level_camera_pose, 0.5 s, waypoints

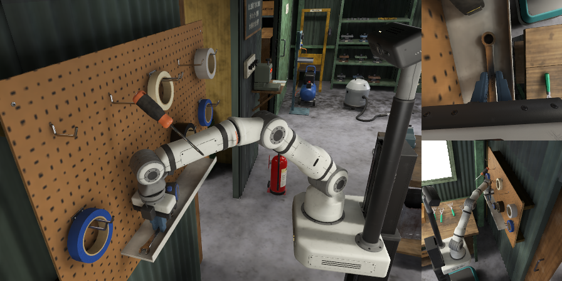R -174 609 690, 0 99 16, 94 6 -34, 13. Camera 641, -2 44 90, 100 4 0
R456652422500599516594506466013

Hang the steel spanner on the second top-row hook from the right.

R458648422500599516594506466001
